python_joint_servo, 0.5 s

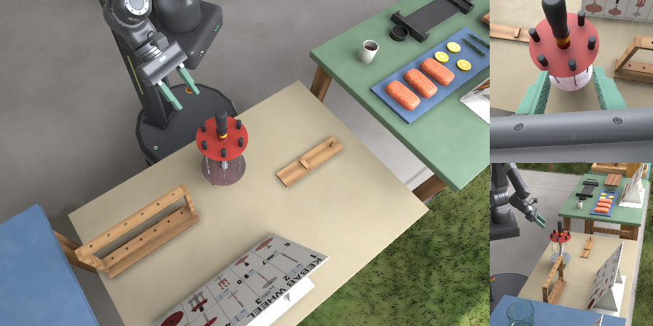R joints 70 22 104 58 40 86, 287 -384 343, 65 -21 -73, -31 -95 -1, 50. Torso joints 527. Base. Camera 587 -812 1000, -13 43 -89, 93 36 3
arm.servo_j([1.229, 0.388, 1.816, 1.006, 0.697, 1.504])
arm.gripper.move(0.050)
torso.move(0.527)
base.move(0.000, 0.000, 0.000)

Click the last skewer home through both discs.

arm.servo_j([1.249, 0.248, 1.787, 0.858, 0.815, 1.691])
